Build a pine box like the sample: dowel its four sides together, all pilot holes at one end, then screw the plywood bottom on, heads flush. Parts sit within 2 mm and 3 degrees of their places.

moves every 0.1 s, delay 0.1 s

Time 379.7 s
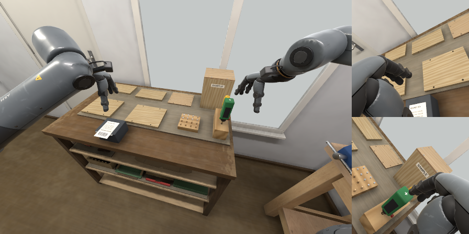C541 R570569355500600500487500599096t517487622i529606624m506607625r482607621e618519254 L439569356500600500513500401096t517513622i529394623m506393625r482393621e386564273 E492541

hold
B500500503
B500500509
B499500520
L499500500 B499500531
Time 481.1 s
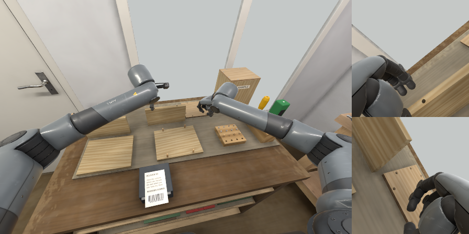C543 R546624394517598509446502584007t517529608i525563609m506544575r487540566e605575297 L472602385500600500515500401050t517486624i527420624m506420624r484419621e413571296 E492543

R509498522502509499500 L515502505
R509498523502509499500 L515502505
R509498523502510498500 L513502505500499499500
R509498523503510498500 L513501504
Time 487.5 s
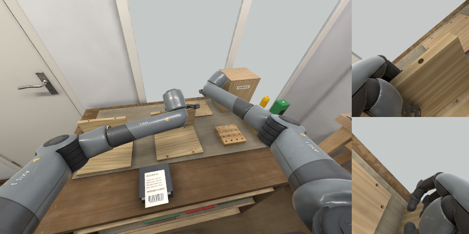C543 R560621427528596508492494599007t517529608i525563609m506544575r487540566e578575314 L501617374501600503514503401009t517466623i525440624m506441625r486442621e427579298 E492543

L500510500
L500513499
L500515499
L500518499
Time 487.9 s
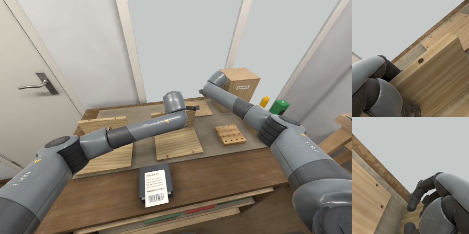C543 R561621428528596508492494599007t517529608i525563609m506544575r487540566e578575314 L501619374501600504514503401009t517466623i525440624m506441625r486442621e428580298 E492543

L500520499e500504499
L500522499r501507497
L500522499
L500522499
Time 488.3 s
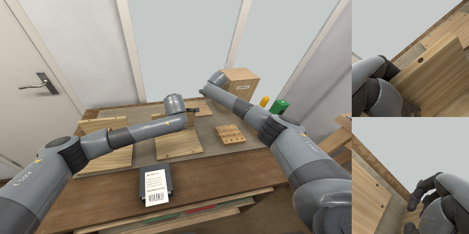C543 R561620428528596508492494599007t517529608i525563609m506544575r487540566e578575315 L502621375501600504514504401009t517466623i525440624m506441624r486441621e428581299 E492543

hold
hold
hold
hold
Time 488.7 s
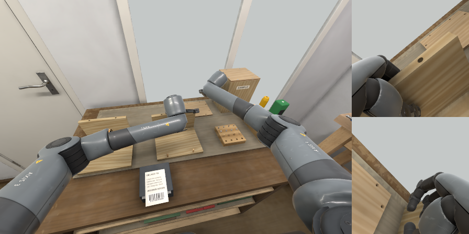C543 R561620428528596508492494599007t517529608i525563609m506544575r487540566e578575315 L502622375501600505514505401009t516466623i525440624m506440624r486441621e428581299 E492543

hold
R500503503t500495500i501505500 L500510500t504473489i499516494m500508497r500504499
R501505503t500490501i501511500 L500502500t500497500i500502500m500501500r500501500
R501505502t500486501i501515501 L500500500t500501500i500499500m500499500r500499500
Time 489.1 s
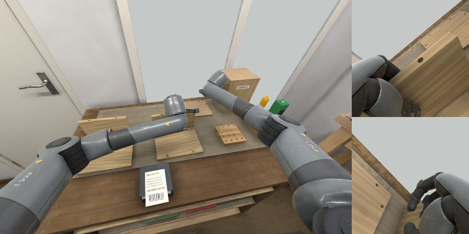C543 R561620428528596508492494599009t517529608i525564609m506544575r487540566e578575315 L502622375501600504514504401009t517466623i525440625m506440625r486441621e428581299 E492543

R501503501t500483509i502517509 L500498499t500501500i500499500m500499500r500499500
R501501500t499484514i501518516 L500491499t500501499i500498499m500498499r500498500
R500502499t500483513i501517513 L500481499t500501499i500498499m500498499r500497500
R500503499t500481507i501516506 L500470499t500508499i501492499m500492499r499492499
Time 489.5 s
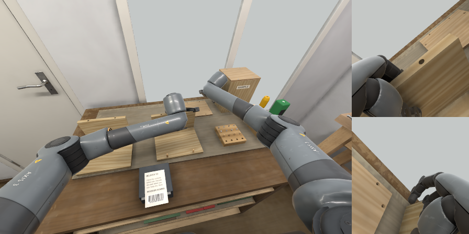C543 R561622428528596508492494600038t517510616i527585619m506544575r487540566e578575314 L501620374501600503514502401014t516469623i525437625m506438625r486439621e428580298 E492543

R501503500t500482501i501512501 L500463499t500513500i501486500m500488500r499489500e499483506
R501503500i501509499 L498461500t500516501i502484501m500484501r499488500e499481506
R500503500 L496463500i501490501r499487500e498483505
R500503500i500502499 L490475499r499491500
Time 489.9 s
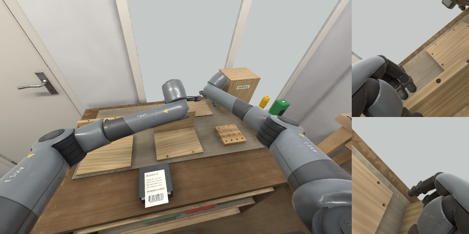C543 R561623428528596508492494600068t517489622i529603624m506544575r487540566e577576314 L501606373501600503514503401038t516480623i526424624m506426624r485428621e427574300 E492543

R501503500 L481488498m500498500
R501503500 L467497498
L455502497
R500502499 L449504496499500500500
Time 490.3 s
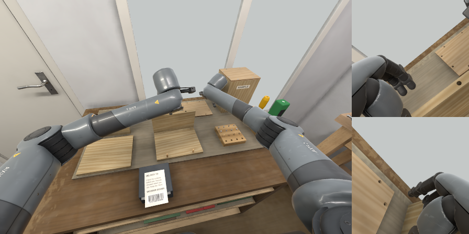C543 R561624428528596508492494599069t516487622i529602625m506544575r487540566e577576314 L493599373501600503514503401050t516486624i527420625m506420625r484420621e420572298 E492543

R500503499 L448504496e463500479
R501503500 L450503496
R501503500 L450503496
R501503500 L449504496
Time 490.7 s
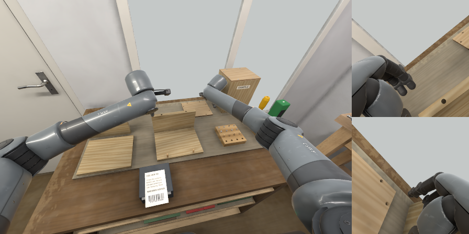C543 R562626428528596508492494599069t516487622i529601625m506544575r487540566e577577314 L471600371501600502514502401050t516486624i527420625m506420625r484420621e405573289 E492543

R500503500 L448504496499499500500
R500503500 L449503496
R500503500 L450503496e475492473
R501503500 L451504496499500501500e477490473
